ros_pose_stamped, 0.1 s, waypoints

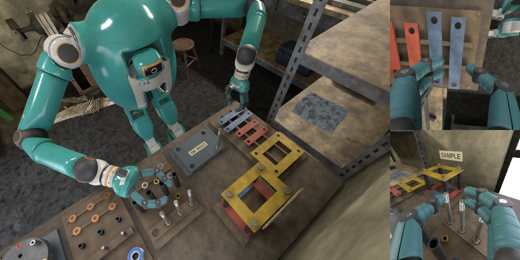R 580 -225 169, 76 62 -19, 63 -78 -1, 30, tips 0 -24 146, 12 23 147, -12 23 147. L 413 239 79, 4 -14 -99, -100 0 -4, 36, tips 0 27 146, 12 -26 147, -12 -26 147. Base. Camera 794 -251 705, -49 34 -80, 62 79 -5
right_pose: {position: {x: 0.5803, y: -0.2246, z: 0.1686}, orientation: {x: -0.729, y: -0.254, z: -0.599, w: 0.214}}
right_gripper: {position: 0.0299}
right_thumb: {thumb_x: 0.0000, thumb_y: -0.0241, thumb_z: 0.1457}
right_index: {index_x: 0.0115, index_y: 0.0228, index_z: 0.1467}
right_middle: {middle_x: -0.0115, middle_y: 0.0230, middle_z: 0.1468}
left_pose: {position: {x: 0.4131, y: 0.2393, z: 0.0788}, orientation: {x: 0.706, y: -0.705, z: 0.066, w: 0.036}}
left_gripper: {position: 0.0357}
left_thumb: {thumb_x: 0.0000, thumb_y: 0.0270, thumb_z: 0.1456}
left_index: {index_x: 0.0115, index_y: -0.0258, index_z: 0.1466}
left_middle: {middle_x: -0.0115, middle_y: -0.0258, middle_z: 0.1466}
base: {forward: 0.0000, left: 0.0000, turn_left: 0.000}

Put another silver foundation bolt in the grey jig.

right_pose: {position: {x: 0.5958, y: -0.2766, z: 0.1671}, orientation: {x: -0.746, y: -0.196, z: -0.614, w: 0.167}}
right_thumb: {thumb_x: 0.0000, thumb_y: -0.0236, thumb_z: 0.1457}
right_index: {index_x: 0.0115, index_y: 0.0223, index_z: 0.1466}
right_middle: {middle_x: -0.0115, middle_y: 0.0225, middle_z: 0.1468}
left_pose: {position: {x: 0.4131, y: 0.2393, z: 0.0788}, orientation: {x: 0.710, y: -0.700, z: 0.064, w: 0.034}}
left_gripper: {position: 0.0356}
left_thumb: {thumb_x: 0.0000, thumb_y: 0.0267, thumb_z: 0.1447}
left_index: {index_x: 0.0115, index_y: -0.0261, index_z: 0.1469}
left_middle: {middle_x: -0.0115, middle_y: -0.0261, middle_z: 0.1469}
base: {forward: -0.0002, left: -0.0001, turn_left: 0.000}
